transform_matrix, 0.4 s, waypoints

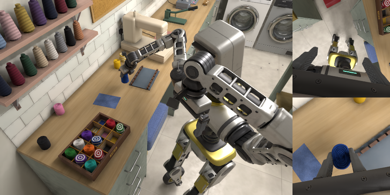R 185 -637 120, 13 -46 -88, -96 -29 0, 36. L 267 83 482, 0 0 -100, 0 -100 0, 110. Base. Camera 582 379 993, -34 -61 -71, -88 48 1
right matrix: 0.252 -0.958 0.134 0.185 -0.839 -0.285 -0.463 -0.637 0.482 0.004 -0.876 0.120; gripper: 0.036
left matrix: 1.000 0.001 0.001 0.267 0.001 -1.000 0.000 0.083 0.001 0.000 -1.000 0.482; gripper: 0.110
base: 0.000 0.000 0.000

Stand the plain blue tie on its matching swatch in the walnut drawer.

right matrix: 0.371 -0.904 0.214 0.259 -0.790 -0.428 -0.439 -0.568 0.488 -0.007 -0.873 0.130
left matrix: 1.000 0.001 0.000 0.267 0.001 -1.000 -0.001 0.083 0.000 0.001 -1.000 0.482
